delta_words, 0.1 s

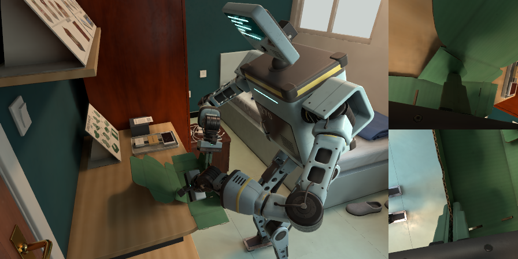R 39 719 924, -14 89 -43, -92 -28 -28, 3. L -67 714 757, -51 71 49, -23 -66 72, 0. Base. Camera 1517, -1 49 87, 100 3 0

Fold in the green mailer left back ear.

R down 1 tipaway 0 close 2 L right 29 up 21 near 25 tipaway 0 open 1 B500500500
